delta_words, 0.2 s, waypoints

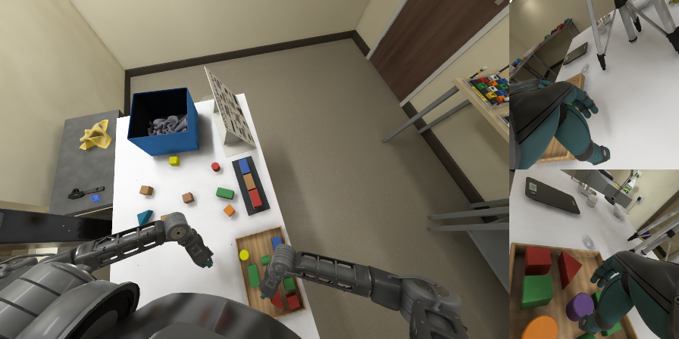R 65 824 -172, 1 100 1, -44 1 -90, 60, tips 15 10 125, 23 84 125, 6 85 126, -10 40 66. L -214 791 -66, 1 100 0, -56 1 83, 60, tips 15 -9 124, 24 -84 126, 6 -84 125, -10 -40 66. Base. Head 17 69. Camera 903, 0 93 36, 100 0 0

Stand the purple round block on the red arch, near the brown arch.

R right 1 down 11 away 2 close 1t500500500r500500500 L right 0 open 1t500500500i500500500m500500500r500500500
